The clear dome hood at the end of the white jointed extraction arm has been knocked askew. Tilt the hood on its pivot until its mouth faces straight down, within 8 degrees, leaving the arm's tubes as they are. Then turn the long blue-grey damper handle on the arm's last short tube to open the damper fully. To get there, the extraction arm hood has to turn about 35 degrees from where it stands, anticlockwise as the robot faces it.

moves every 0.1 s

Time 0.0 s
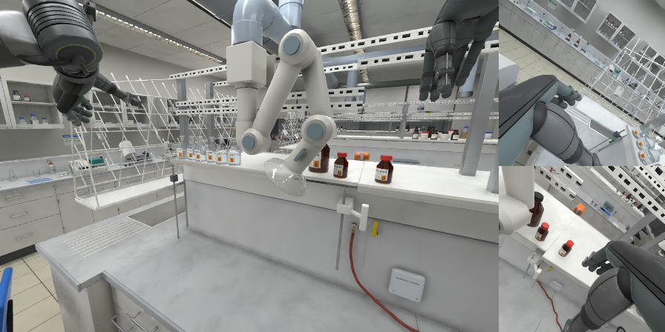C513 R598485362500600500551500586114t518487647i525624648m505625649r485625645l467623622e586496285 L412490387510540591599488494114t518513647i525376648m505376649r485375645l467377622e372499290

R500500497 L500499498
L505501499500500495500t500497501i500504501m500504500r500504500l500503501
L511505502501500486500t500493501i500507501m500507500r500507500l500505503
L521511505501500474500t500490501m500510500r500510500l500507504
L530517508499499462500t500495500i500504500m500505500r500505500l500506503
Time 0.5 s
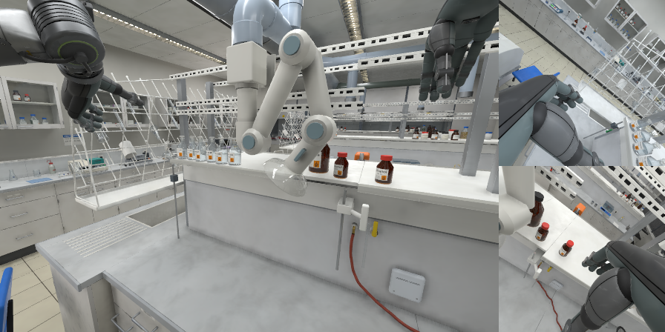C513 R598485362500600500551500586114t518487647i525624648m505625649r485625645l467623622e586496285 L417493389517537591595470494103t518504648i525383650m505384649r485384645l467383626e373497289

L537521511497498454500t500497500i500504500m500505500r500505500l500501501
L541522512495498449500t500498500i500504500l500501500
L543521512493498447500t500496501i500501500m500501500
L544520512491498446500t500488501i500503501m500503500
L545520512488498446500t500501500i500499500m500501500l500498500
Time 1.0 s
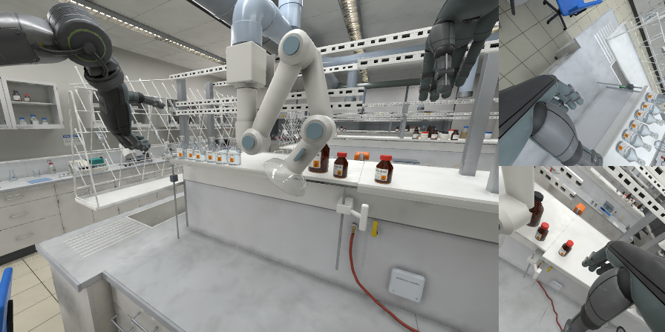C513 R598485362500600500551500586114t518487647i525624648m505625649r485625645l467623622e586496285 L435502395536523590549413502090t518496649i525388650m505388649r485387645l467386627e376495291

L547519513486499445500t500497500i500503500m500502500l500499500
L548517513484499445500t500506499i500499499m500499500l501502501
L548516514482500444500t500503499i500500499l500501501
L547514514480501444500
L547513514479502444500
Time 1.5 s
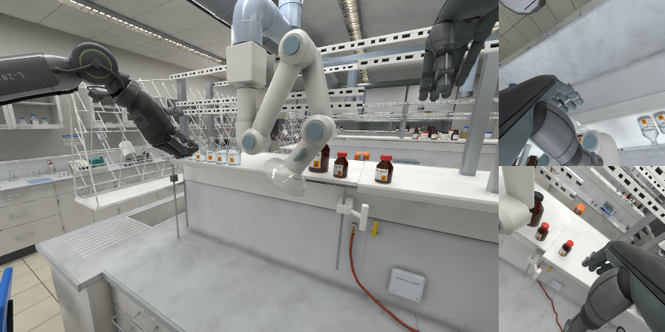C513 R598485362500600500551500586114t518487647i525624648m505625649r485625645l467623622e586496285 L456508402547509588471408526096t518501648i525388649m505388649r485387645l467387627e373504302

L546512514477503445500
L545512512476504445500
L544511509476505447500e491564547
L542511506476506449500e494567545
L539510503477506452500e498568542
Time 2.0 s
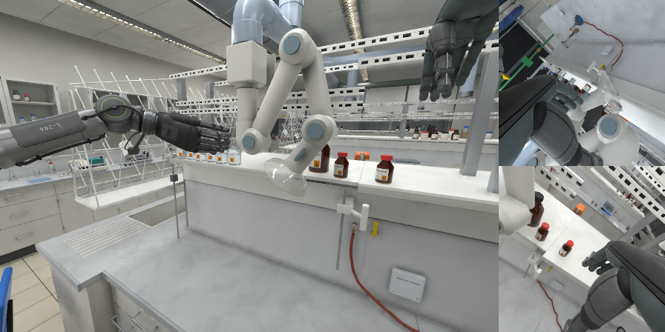C513 R598485362500600500551500586114t518487647i525624648m505625649r485625645l467623622e586496285 L475513407555499584421468551096t518501648i525388649m505387649r485387645l467387628e368526320

L537511499477506454500e502576543
L536511496478506456500e508586545
L534511495478506458500
L531510494479506459500
L529509493480506461500
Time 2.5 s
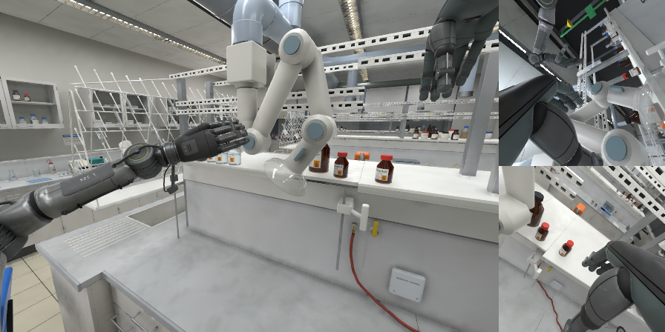C513 R598485362500600500551500586114t518487647i525624648m505625649r485625645l467623622e586496285 L489517407557491581426537556096t518501648i525388649m505387649r485387645l467387628e371557336

L527508493480506462500
L526507493480506464500
L525506493480506464500
L525505493480506466500
L525505493480506466500
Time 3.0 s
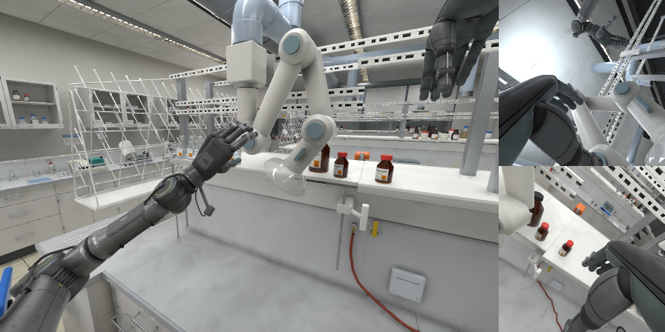C513 R598485362500600500551500586114t518487647i525624648m505625649r485625645l467623622e586496285 L500520405558485580463583542096t518501648i525388649m505387649r485387645l467387628e389592349

L525504493479506467500
L525504492479506468500
L526503492478505470500
L526503492478505471500
L527502491477504472500
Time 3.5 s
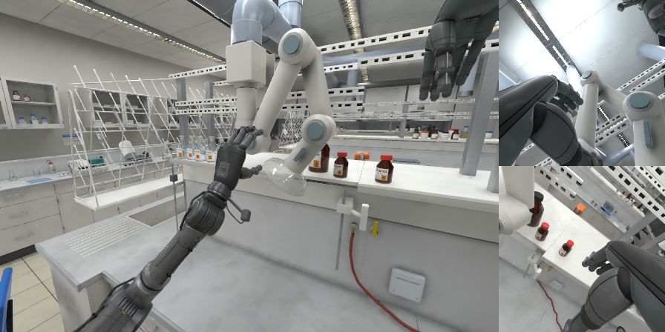C513 R598485361500600500551500586114t518487647i525624648m505625649r485625645l467623622e586496285 L510522404557484581509599513096t518501648i525388649m505387649r485387645l467387628e423620355

L528503492477503472500
L529503492477503473500
L530503493477502474500
L531502493476502474500
L532502493475501475500
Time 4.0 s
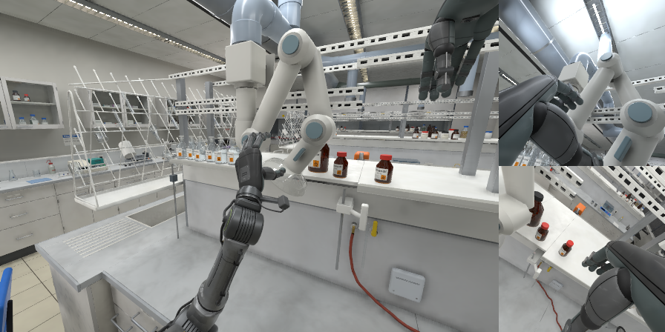C513 R598485362500600500551500586114t518487647i525624648m505625649r485625645l467623622e585496285 L522524402555490583547586479096t518501648i525388649m505387649r485387645l467387628e466632351

L534502493475500475500
L533502493475499476500
L531502493477499479500
L522501494484499485500
hold
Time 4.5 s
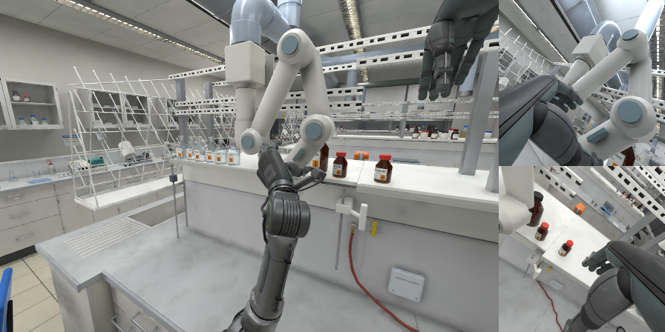C513 R598485362500600500551500586114t518487647i525624648m505625649r485625645l467623622e584496285 L534526400554499584569557456096t518501648i525388649m505387649r485387645l467387628e502626341

L503499498497499498500
hold
hold
L499499499
hold
